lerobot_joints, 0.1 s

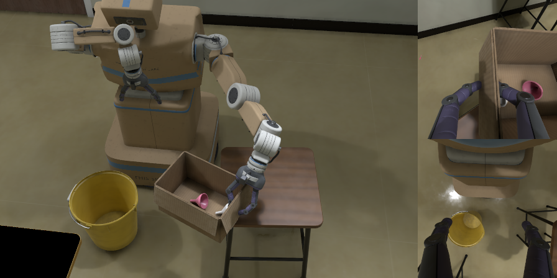R joints 151 -10 -84 97 -80 44 114, 295 14 629, -13 0 -99, 0 100 0, 126, tips 0 -74 146, 0 74 147. L joints 108 23 31 17 -33 -83 71, 724 425 598, 50 -34 -80, -42 -90 12, 15, tips 0 15 146, 0 -17 146. Torso joints 38. Camera 1588 499 1872, -67 -12 -74, -14 99 -3
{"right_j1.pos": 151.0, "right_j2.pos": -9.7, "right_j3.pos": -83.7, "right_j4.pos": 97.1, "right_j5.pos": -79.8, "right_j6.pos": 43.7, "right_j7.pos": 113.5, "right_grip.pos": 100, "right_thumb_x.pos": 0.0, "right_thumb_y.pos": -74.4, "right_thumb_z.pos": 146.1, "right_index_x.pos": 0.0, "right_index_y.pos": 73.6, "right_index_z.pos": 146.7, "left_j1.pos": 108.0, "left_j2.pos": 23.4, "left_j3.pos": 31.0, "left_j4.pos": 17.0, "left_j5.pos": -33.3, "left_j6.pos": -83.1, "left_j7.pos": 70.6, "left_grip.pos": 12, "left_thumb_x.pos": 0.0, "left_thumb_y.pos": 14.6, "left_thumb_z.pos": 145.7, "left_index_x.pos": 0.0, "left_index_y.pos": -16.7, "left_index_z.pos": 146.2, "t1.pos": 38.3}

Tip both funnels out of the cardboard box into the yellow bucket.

{"right_j1.pos": 151.0, "right_j2.pos": -9.7, "right_j3.pos": -83.7, "right_j4.pos": 97.1, "right_j5.pos": -79.8, "right_j6.pos": 43.7, "right_j7.pos": 113.6, "right_grip.pos": 100, "right_thumb_x.pos": 0.0, "right_thumb_y.pos": -74.4, "right_thumb_z.pos": 146.1, "right_index_x.pos": 0.0, "right_index_y.pos": 73.6, "right_index_z.pos": 146.8, "left_j1.pos": 105.5, "left_j2.pos": 18.1, "left_j3.pos": 30.2, "left_j4.pos": 21.7, "left_j5.pos": -40.4, "left_j6.pos": -81.3, "left_j7.pos": 75.4, "left_grip.pos": 0, "left_thumb_x.pos": 0.0, "left_thumb_y.pos": -10.5, "left_thumb_z.pos": 132.5, "left_index_x.pos": 0.0, "left_index_y.pos": 18.4, "left_index_z.pos": 126.0, "t1.pos": 38.3}
